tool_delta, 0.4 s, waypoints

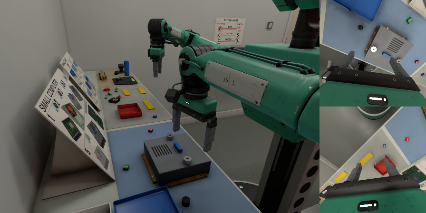R -8 219 918, 1 100 0, -21 0 -98, 70. L 90 284 447, 0 100 0, -59 0 80, 110. Base. Camera 430, 1 40 92, 100 -1 0

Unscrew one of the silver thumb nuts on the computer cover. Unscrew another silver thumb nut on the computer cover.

R527572522499500598472 L499500500500500503460 B500500500
